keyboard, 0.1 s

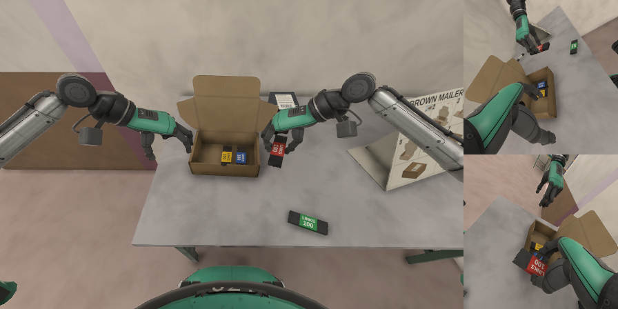R 130 366 317, -2 100 0, -96 -2 29, 31, tips 16 23 124, 24 69 125, 6 69 125, -10 43 56, -22 42 51. L -164 357 296, 0 100 0, -94 0 -34, 80, tips 15 2 125, 23 -93 126, 7 -93 125, -10 -41 66, -22 -40 59. Base. Head 0 46. Camera 1320, 0 78 63, 100 0 0

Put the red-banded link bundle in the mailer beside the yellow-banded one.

R> a19 f6 w10 q1 j1 x15 L> x20 thumb 0 -4 0 index 0 5 0 middle 0 4 0
